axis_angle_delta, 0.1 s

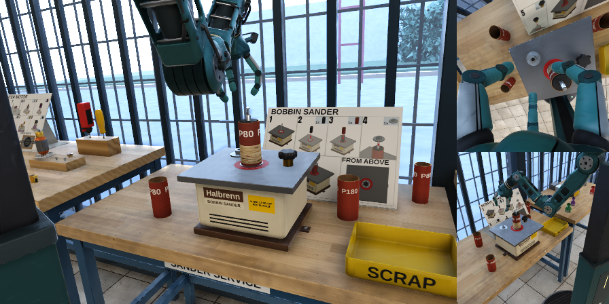R 519 282 1076, 21 11 -97, -48 -86 -19, 74, tips 0 -45 152, 39 23 152, -39 23 152. Base. Camera -119 -387 1168, 64 72 -27, 73 -68 -8

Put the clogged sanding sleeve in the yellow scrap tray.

position: -2.1 -3.8 1.2; rotation: 0.49 -0.84 -0.25 4.3; gripper: 7.4; thumb: 0.0 0.0 0.0; index: 0.0 0.1 0.0; middle: 0.0 0.0 0.0
base: 0.0 0.0 0.0
